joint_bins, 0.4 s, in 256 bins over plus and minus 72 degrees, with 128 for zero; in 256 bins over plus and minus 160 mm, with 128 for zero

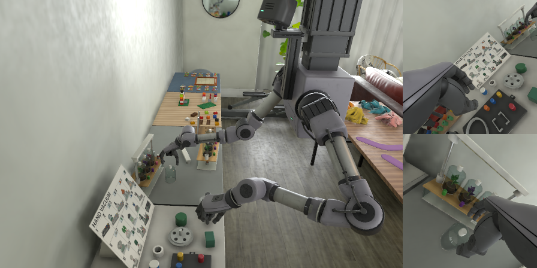R joints 29 1 52 -6 -44 13, 639 -302 129, 0 0 -100, 98 -18 0, 70, tips 15 4 125, 24 90 126, 5 89 125, -11 40 66, -27 38 59. L joints -31 59 134 25 -44 32, 399 350 323, 16 -5 -99, -95 25 -17, 23, tips 15 -28 124, 22 -66 125, 5 -66 125, -11 -40 66, -27 -38 60. Torso joints 688. Base. Camera 399 1171 1092, 4 -89 -46, -100 -5 1

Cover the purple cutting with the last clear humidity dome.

130 128 121 127 134 129 188 128 128 128 128 128 128 128 128 128 128 128 128 128 128 128 128 128 128 128 128 128 63 128 128 128 128 128 128 128 128 128 128 128 128 128 128 128 128 128 128 128
